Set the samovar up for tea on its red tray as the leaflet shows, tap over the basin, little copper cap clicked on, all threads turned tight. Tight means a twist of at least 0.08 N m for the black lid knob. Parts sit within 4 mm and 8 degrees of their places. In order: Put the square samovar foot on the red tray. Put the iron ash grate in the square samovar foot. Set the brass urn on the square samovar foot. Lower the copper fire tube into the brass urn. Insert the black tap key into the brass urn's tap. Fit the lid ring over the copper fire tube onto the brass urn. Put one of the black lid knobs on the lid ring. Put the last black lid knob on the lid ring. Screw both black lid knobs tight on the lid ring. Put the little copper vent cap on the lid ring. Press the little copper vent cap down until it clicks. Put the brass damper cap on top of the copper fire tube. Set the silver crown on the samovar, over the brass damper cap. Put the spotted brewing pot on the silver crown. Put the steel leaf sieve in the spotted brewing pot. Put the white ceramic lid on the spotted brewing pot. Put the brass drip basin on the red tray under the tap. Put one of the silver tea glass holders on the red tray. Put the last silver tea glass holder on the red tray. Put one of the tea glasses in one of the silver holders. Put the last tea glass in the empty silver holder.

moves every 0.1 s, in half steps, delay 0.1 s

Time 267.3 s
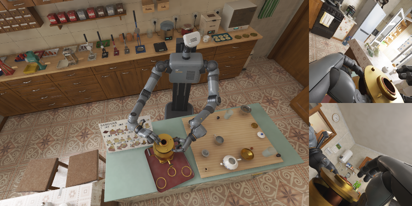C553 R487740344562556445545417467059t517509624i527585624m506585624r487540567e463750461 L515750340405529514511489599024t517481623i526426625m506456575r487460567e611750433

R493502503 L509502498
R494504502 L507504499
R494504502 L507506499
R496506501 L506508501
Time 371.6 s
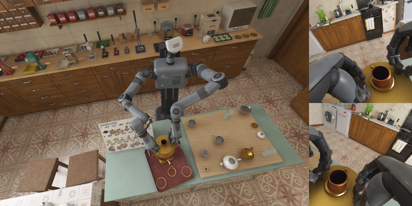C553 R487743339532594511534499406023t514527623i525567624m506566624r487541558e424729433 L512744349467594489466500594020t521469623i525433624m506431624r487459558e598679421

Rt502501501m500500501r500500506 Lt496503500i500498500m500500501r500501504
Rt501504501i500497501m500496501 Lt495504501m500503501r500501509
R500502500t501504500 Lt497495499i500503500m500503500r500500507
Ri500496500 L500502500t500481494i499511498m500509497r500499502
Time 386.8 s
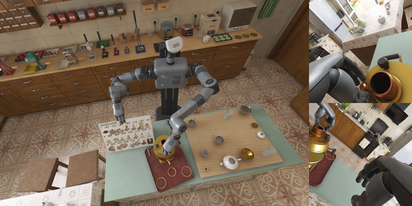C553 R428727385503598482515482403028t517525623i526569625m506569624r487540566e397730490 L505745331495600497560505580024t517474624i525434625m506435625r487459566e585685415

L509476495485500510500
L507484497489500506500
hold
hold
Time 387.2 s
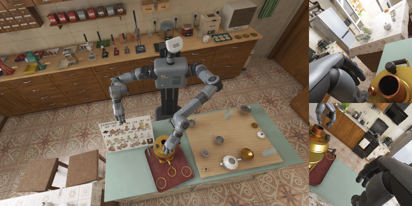C553 R428727385503598482515482403028t517525623i526569625m506569624r487540566e397730490 L507740330490599487559517579021t517472624i525434625m506435625r487459566e590682417

hold
hold
L501500502
Lt515494500i501488501m500495502r500501501
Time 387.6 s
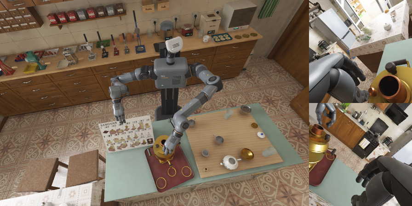C553 R428727385503598482515482403028t517525623i526569625m506569624r487540566e397730490 L506740329490599487560517579021t517472624i525434625m506435625r487459566e590682417

Lt539477492i503464498m500472505r500499518
Lt550459477i506438483m500439496r499477545
Lt536445461i506440474m500428481r494426547
Lt504444457i505460475m500441472r491400514
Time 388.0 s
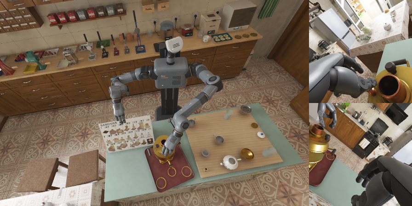C553 R428727385503598482515482403028t517525623i526569625m506569624r487540566e397730490 L507740330490599487560517579034t554453618i529399623m506406630r487459587e590682417

Lt487461470m500469478r492419486
Lt490485489i501496496m500493494r497471486
Lt498501502i499510510m500507506r500496496
Lt497514510i496539526m500548522r503524514
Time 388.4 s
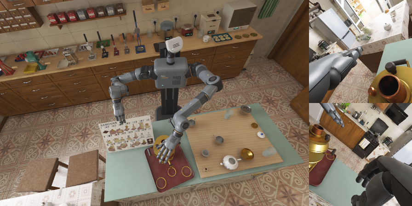C553 R428727385503598482515482403028t517525623i526569625m506569624r487540566e397730490 L507740330490599487560517579027t561399575i533360599m506349604r479361603e590682417

Lt489527512i492571527m500590503r506566511
Lt476539507i492579514m500593466r508591478
Lt468543497i495554501m500558455r505571454
Lt474533494i498524496r502532453
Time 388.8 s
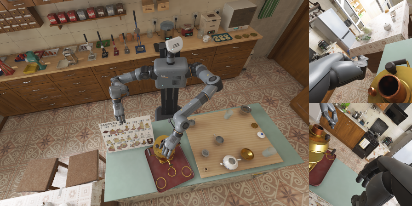C553 R428727385503598482515482403028t517525623i526569625m506569624r487540566e397730490 L507740330490599487560517579000t551423587i526424629m506438611r485428615e590682417

Lt485518496i499506498m500503490
Lt490505493i500498501m500501494r500501492
L500502500t490504495i501492504m500500495r500500497
L501512502t495502497i500497501m500500496
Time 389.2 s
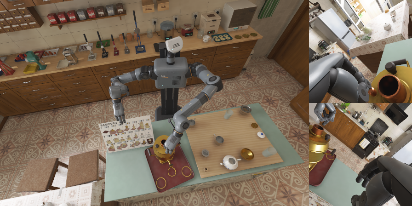C553 R428727385503598482515482403028t517525623i526569625m506569624r487540566e397730490 L507740330490599487560517579000t530454585i524452624m506456579r487460568e590682417

L500522503t497501499i500501500
L501522502t499500498i500503499
L500518500t499499498
L500516500
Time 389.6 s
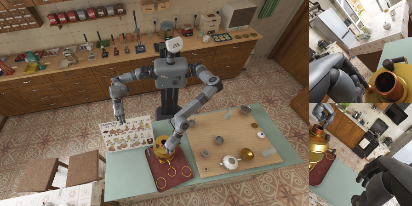C553 R428727385503598482515482403028t517525623i526569625m506569624r487540566e397730490 L507743330490599487560517579000t524456582i524451624m506456575r487460567e590683417

L500518503
L501524502
L500530500
L500536500503500500500i500502499
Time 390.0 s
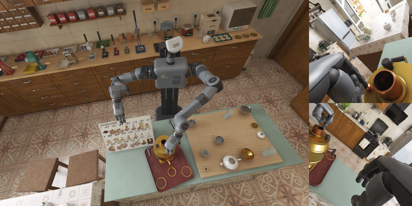C553 R428727385503598482515482403028t517525623i526569625m506569624r487540566e397730490 L507744330489598485559518578000t524456580i524451624m506456575r487460567e591684417

L501540502i500502499e495506497
L501542502e495508497
Li500503499
Li500504498
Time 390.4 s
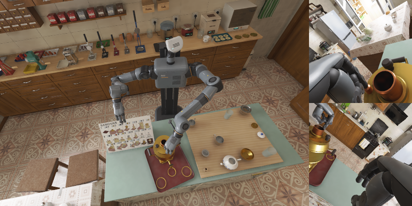C553 R428727385503598482515482403028t517525623i526569625m506569624r487540566e397730490 L506744330487598484559520578000t524456580i524452624m506456575r487460567e591684417

Li500503499
Li500503499
hold
Li500502499
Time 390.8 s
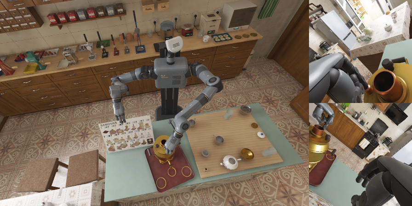C553 R428727385503598482515482403028t517525623i526569625m506569624r487540566e397730490 L506744330487598484559520578000t524456580i523453624m506456575r487460567e591684417

hold
hold
L501548502
L501554502i500501500
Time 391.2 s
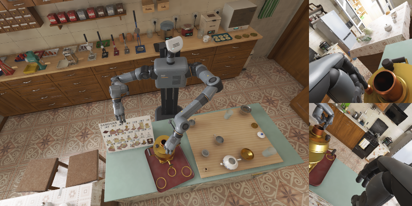C553 R428727385503598482515482403028t517525623i526569625m506569624r487540566e397730490 L506744330487598484559520578000t524456580i524453624m506456575r487460567e591684417

hold
L501556502i500502499
Li500502499
L502554499
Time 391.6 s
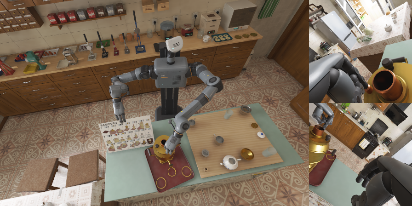C553 R428727386503598482515481403028t517525623i526569625m506569624r487540566e397730490 L506744330486598484559521578000t524456580i523453624m506456575r487460567e591685416

hold
hold
L504536502
L503516500
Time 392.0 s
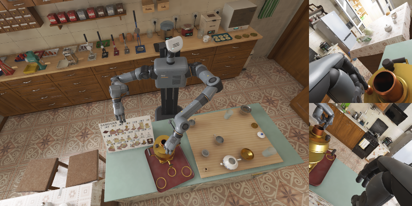C553 R428727386503598482515481403028t517525623i526569625m506569624r487540566e397730490 L506744330486598484559521578000t524456580i523454623m506456575r487460567e591685416

L502494499507500492500i500501499
L500470497508500491500
L499446496516500485500i500501500
L497440500523500481500i500499501
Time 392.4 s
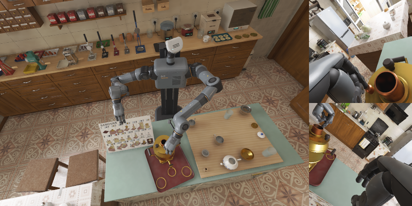C553 R428727384503598482515482403028t517525623i526569625m506569624r487540566e397730490 L507742329490599489559515579000t524455580i523454623m506456575r487460567e590683417

L494462502518500488500
L497490500508500494500
hold
hold
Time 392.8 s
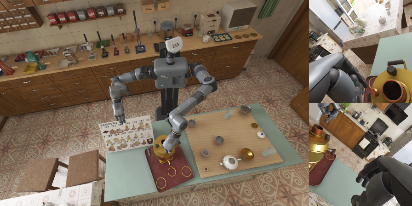C553 R427727385503598482515482403028t517525623i526569625m506569624r487540566e397730490 L506734330500600501560500580000t524456580i524452624m506456575r487460567e581682416

hold
hold
hold
L500500500e509518495
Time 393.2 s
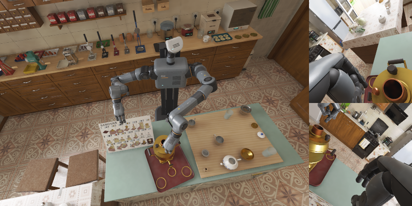C553 R428727385503598482515482403028t517525623i526569625m506569624r487540566e397730490 L506734330500600501560500580000t524456580i524452624m506456575r487460567e581682416

Le515538490
Le517552489
Le511556488
Le505556491
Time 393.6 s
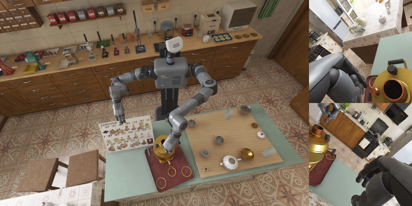C553 R428727385503598482515482403028t517525623i526569625m506569624r487540566e397730490 L506734330500600500560500580000t524456580i524452624m506456575r487460567e583689414

Le498558491
L500502500e496562495
Le492556496
Re500498503 L502500499e485556497
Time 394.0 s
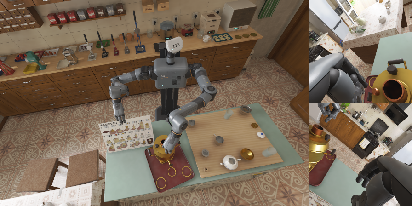C553 R428727385503598482515482403028t517525623i526569625m506569624r487540566e397730490 L506734330500600500560500580000t524456580i524452624m506456575r487460567e583701412

Le477554500
L501502502500500500500e476554502
Le486530501
hold
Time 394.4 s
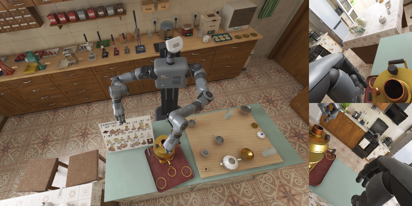C553 R428727385503598482515482403028t517525623i526569625m506569624r487540566e397730490 L506734330499600500560500580000t524456580i524452624m506456575r487460567e579713412

hold
hold
Lt500500501i500499500
Lt500500509i501489503m500500507
Lt497512532i503468505m500495525
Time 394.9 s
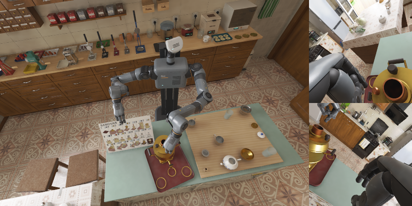C553 R428727385503598482515482403028t517525623i526569625m506569624r487540566e397730490 L506734330500600500560500580000t524456580i524452624m506456575r487460567e579714412

Lt495538543i504456503m500470544
Lt494555531i504458499m500447541
Li503468495m500447524
Lm500466506
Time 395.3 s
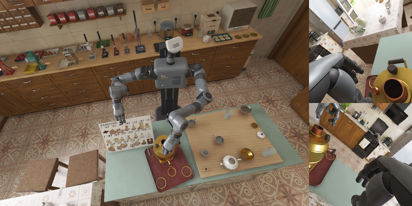C553 R428727385503598482515482403028t517525623i526569625m506569624r487540566e397730490 L506734330500600500560500580068t518497625i528406627m506420623r487460567e579714412

Lt499509498m500482500
hold
hold
L527508509500494500500t500495502i500504501m500505500
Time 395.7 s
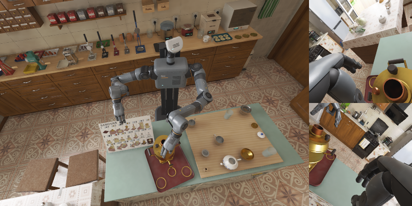C553 R428727385503598482515482403028t517525623i526569625m506569624r487540566e397730490 L506734330500600500560500580096t517512622i529395624m506393625r487460567e579714412

L556516519500488500500t500489502i499509501m500511500
L591524530500484500500t500484501i499510500m500511499
L612530538500480500500t500489501i499509499m500511500
L622534544500476500500i499508499m500512500
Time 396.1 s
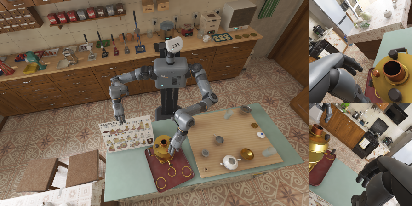C553 R428727385503598482515482403028t517525623i526569625m506569624r487540566e397730491 L520738335500600500552500585080t517501624i528406625m506404624r487460567e590720414

L623534545501476502500i499511500m500512500
L626536545502476499500t500498498i499512500m500512500
L626536545502476499500t500494499i499512500m500512500
L625536544502476499500t500492499i499512500m500512500
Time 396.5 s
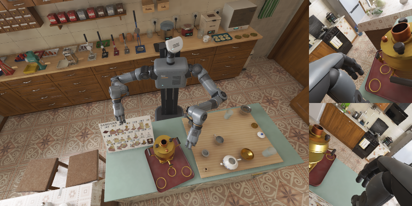C553 R428727385503598482515482403028t517525623i526569625m506569624r487540566e397730490 L547745344500600499536501593060t517496624i527419625m506418625r487460567e614730425

L625536544502476499500t500490500i499512500m500512500
L626536545502476499500t500489500i499505500m500505500
L626536545502476499500t500489500i499506500m500505500e574496592
L625534544502476499500t500489500m500504500
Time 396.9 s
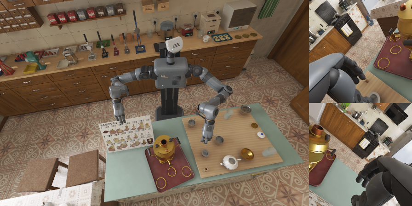C553 R428727385503598482515482403028t517525623i526569625m506569624r487540566e397730490 L574753354500600499519501598037t517484624i526431625m506430625r487460567e632734443

L625534544500476500500t500500499i500502500m500501500
L625536544500476500500t500496499i500504499m500504499r500500499
L625536544502476499500t500498500i500501500m500501500
L625536544502476499500t500496500
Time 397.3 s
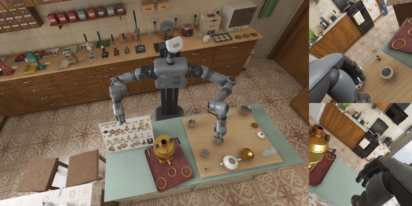C553 R428727385503598482515482403028t517525623i526569625m506569624r487540566e397730490 L602761364500600499501501600027t517478623i525435624m506434624r487460567e644731464

L623536545502476499500t500496500i500499500
L623536545502476499500i500501500m500501500
L623536545500476500500t500492499i500504499m500504499r500500498
L626538545500476500500t499500500i500499500m500501500r500500501
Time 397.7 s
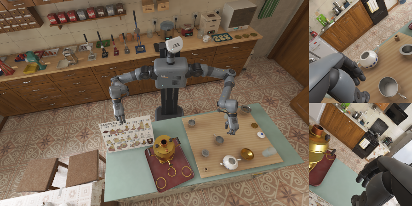C553 R428727385503598482515482403028t517525623i526569625m506569624r487540566e397730490 L628768373500600499483501599022t517474623i525435625m506435625r487460566e649727483

L626538545502476499500t500500501m500499500r500500501
L625536544502476499500t500502501
L623536545502476499500e494510541
L623536545502476499500m500499500e495506532
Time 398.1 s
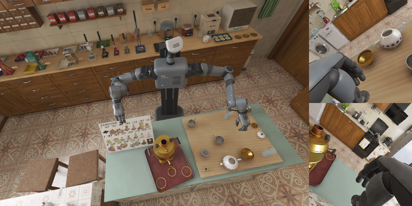C553 R428727385503598482515482403028t517525623i526569625m506569624r487540566e397730490 L656776383499600499466501594022t517473624i525434625m506435624r487460567e649730496

L623536545502476499500e494508525
L623536545500476497500e495510517
L623536545499476498500e496510508
L619534543500476500500e497508500
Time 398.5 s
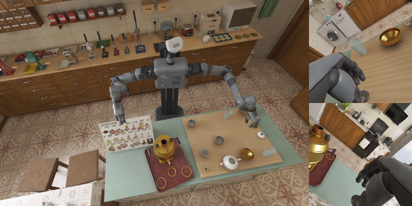C553 R428727385503598482515482403028t517525623i526569625m506569624r487540566e397730490 L683784393500600500449500586022t517473624i525434625m506434624r487460567e648732502

L611532539502478499500e498506491
L589526531500482497500
L560518521499488498500
L529508510500494500500
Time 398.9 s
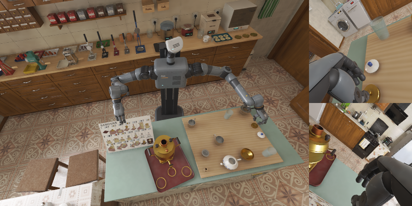C553 R428727385503598482515482403028t517525623i526569625m506569624r487540566e397730490 L705790401500600500437500578022t517473624i525434625m506434624r487460567e647733500

L508502504
hold
hold
hold
